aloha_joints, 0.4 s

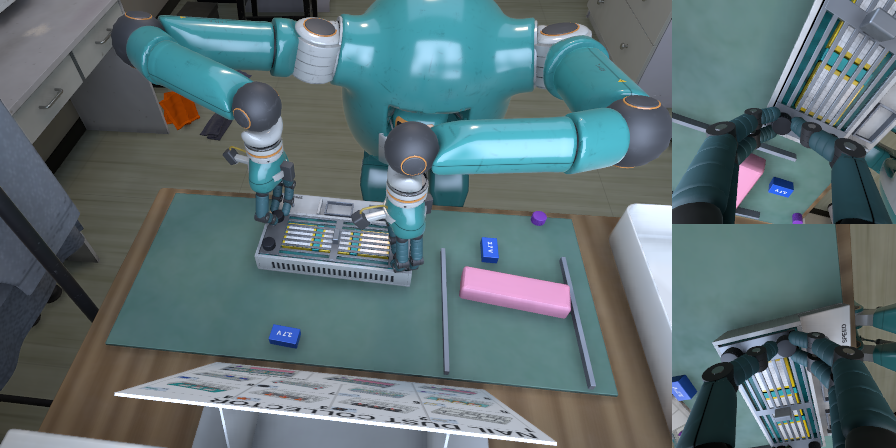R joints 122 98 -77 131 -74 88 75, 399 -274 869, 0 -1 -100, -97 25 0, 11, tips 0 -15 144, 12 13 145, -12 14 146. L joints 131 37 -79 93 -77 89 -76, 474 -46 867, 0 0 -100, -94 -34 0, 11, tips 0 15 144, 12 -12 145, -12 -15 145. Torso joints 323. Base. Camera 966 -76 1519, -64 -10 -76, -11 99 -3
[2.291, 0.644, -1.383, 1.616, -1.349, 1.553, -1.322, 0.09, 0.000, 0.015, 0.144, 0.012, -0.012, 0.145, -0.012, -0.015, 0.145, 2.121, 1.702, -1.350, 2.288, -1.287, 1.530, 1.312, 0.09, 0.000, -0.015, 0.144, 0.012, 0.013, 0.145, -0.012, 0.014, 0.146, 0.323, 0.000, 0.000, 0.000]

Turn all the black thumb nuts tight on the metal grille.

[2.279, 0.643, -1.364, 1.614, -1.359, 1.569, -1.530, 0.00, 0.000, -0.013, 0.129, 0.012, 0.006, 0.137, -0.012, 0.006, 0.136, 2.116, 1.703, -1.344, 2.292, -1.286, 1.531, 1.522, 0.00, 0.000, 0.012, 0.129, 0.012, -0.005, 0.136, -0.012, -0.008, 0.136, 0.323, 0.000, 0.000, 0.000]
